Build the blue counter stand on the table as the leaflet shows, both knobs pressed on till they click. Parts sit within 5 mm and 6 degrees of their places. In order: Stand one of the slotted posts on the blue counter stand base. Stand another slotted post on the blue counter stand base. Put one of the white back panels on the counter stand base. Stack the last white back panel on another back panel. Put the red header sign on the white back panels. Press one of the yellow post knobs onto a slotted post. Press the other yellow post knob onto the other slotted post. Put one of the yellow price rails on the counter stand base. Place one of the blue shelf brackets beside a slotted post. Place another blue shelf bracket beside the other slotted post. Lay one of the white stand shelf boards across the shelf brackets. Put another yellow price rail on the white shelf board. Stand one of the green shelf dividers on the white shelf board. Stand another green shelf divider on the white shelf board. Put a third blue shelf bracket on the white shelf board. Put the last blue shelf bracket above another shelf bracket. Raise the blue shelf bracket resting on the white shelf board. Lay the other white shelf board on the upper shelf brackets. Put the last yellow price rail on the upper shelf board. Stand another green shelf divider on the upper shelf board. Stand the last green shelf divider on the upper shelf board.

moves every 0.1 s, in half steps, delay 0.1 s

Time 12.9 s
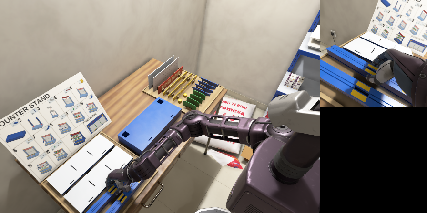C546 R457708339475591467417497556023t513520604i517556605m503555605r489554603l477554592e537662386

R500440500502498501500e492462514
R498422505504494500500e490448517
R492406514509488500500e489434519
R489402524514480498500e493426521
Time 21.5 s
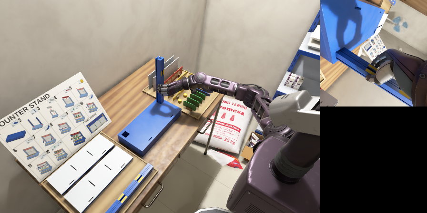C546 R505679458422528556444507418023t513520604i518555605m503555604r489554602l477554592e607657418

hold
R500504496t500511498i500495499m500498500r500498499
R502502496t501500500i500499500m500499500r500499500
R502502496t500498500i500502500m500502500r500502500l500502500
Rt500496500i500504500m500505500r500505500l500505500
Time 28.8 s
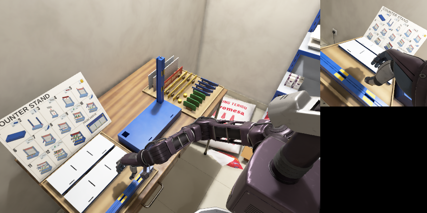C546 R469695346476594478412489547037t513514605i518564605m503565605r490565602l477566592e550676390

R491506422477514498500e459472475
R497506448484510497500e475484482
R501508474e488490492
R500510489e496492500
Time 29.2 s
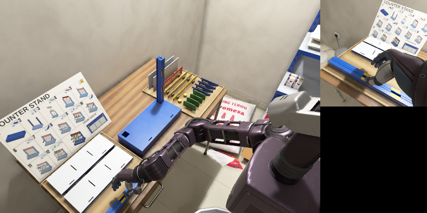C546 R467696332475591467417497555037t513514605i518564605m503565605r490565602l477566592e541671385

R501510498e499492506
R500508500e499490508
R500504500e499492506
Re500496504
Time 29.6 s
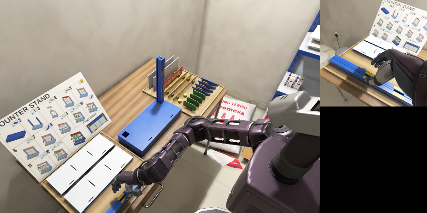C546 R467698331475591466417498556037t513514605i518564605m503565605r490565602l477566592e541669385

hold
hold
hold
R501516498e500496504
R500532500502500501500e500494504
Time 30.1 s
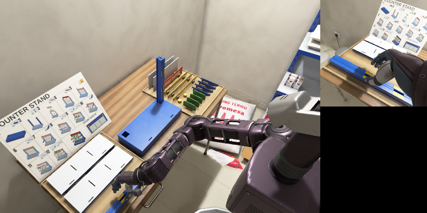C546 R467699331475591466417498555037t513514605i518564605m503565605r490565602l477566592e540668385

R500536500e501500503
R500532500e504508500
R500528500e506512496
R501524498e506512496
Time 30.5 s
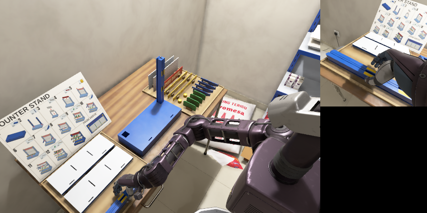C546 R467706331475591467417497555037t513514605i518564605m503565605r490565602l477566592e541668386

R501518498e503508497
R501512498
hold
hold
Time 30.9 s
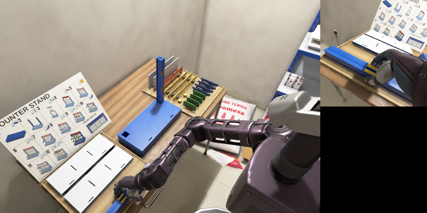C546 R467709331475591467417497555037t513514605i518564605m503565605r490565602l477566592e541670385

hold
Rt500505500i500495500m500496501r500495500l500494500
hold
Rt500505500i500495500m500495500r500495500l500494500
Rt500505500i500495500m500494500r500495500l500495500
